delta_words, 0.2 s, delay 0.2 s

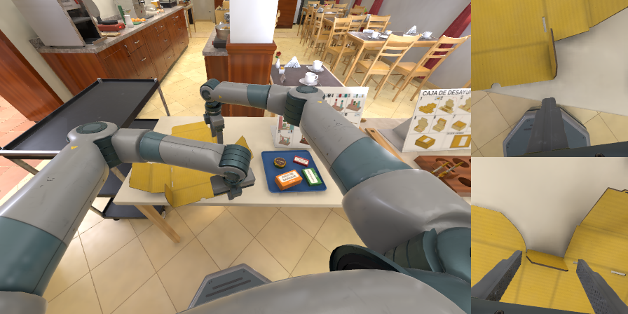R -92 544 596, 0 100 0, 39 0 -92, 93. L -18 550 294, -7 98 18, 96 1 29, 0. Base. Head -15 48. Camera 605, 0 75 67, 100 0 0

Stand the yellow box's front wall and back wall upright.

R left 1 down 15 near 1 cw 6 L right 10 down 19 away 18 tipaway 1 cw 1 B500500500 E501500
